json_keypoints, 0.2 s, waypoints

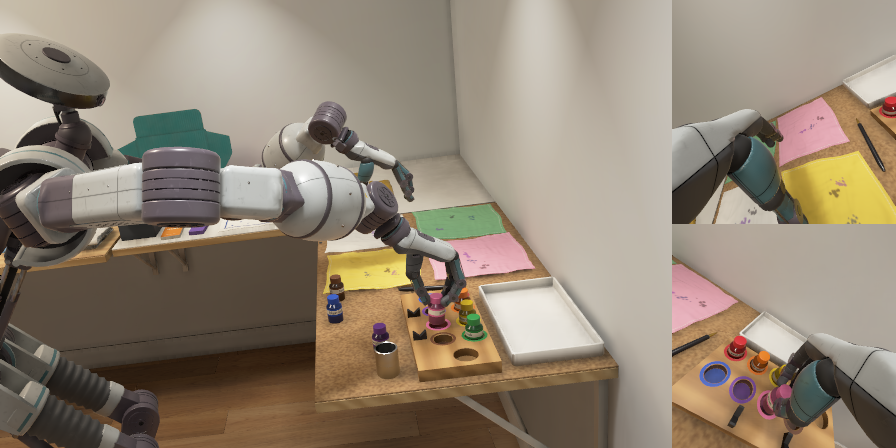R 838 -357 95, 0 1 -100, 98 -21 0, 18, tips 21 38 153, 30 77 154, 5 75 154. L 854 47 187, 0 0 -100, -100 0 0, 119, tips 22 14 152, 30 -130 154, 6 -130 154. Base. Camera 414 -1594 759, 17 92 -34, 97 -23 -13
{"right": {"points": [837.8, -358.0, 215.1, 819.4, -352.7, 95.1, 856.4, -360.8, 95.0], "thumb": [21.4, 37.5, 153.0], "index": [30.1, 76.8, 154.3], "middle": [5.3, 74.8, 154.2]}, "left": {"points": [854.2, 46.9, 307.4, 784.7, 46.9, 187.4, 923.7, 46.9, 187.4], "thumb": [21.6, 13.5, 151.9], "index": [29.9, -129.6, 153.6], "middle": [5.8, -130.2, 154.5]}, "base": [0.0, 0.0, 0.000]}

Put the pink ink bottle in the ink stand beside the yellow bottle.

{"right": {"points": [838.3, -357.9, 213.1, 826.9, -354.2, 93.1, 849.8, -359.2, 93.1], "thumb": [22.4, 48.2, 150.2], "index": [29.1, 70.0, 152.0], "middle": [5.6, 70.3, 152.3]}, "left": {"points": [854.2, 46.9, 307.3, 784.8, 46.9, 187.3, 923.8, 47.0, 187.4]}}
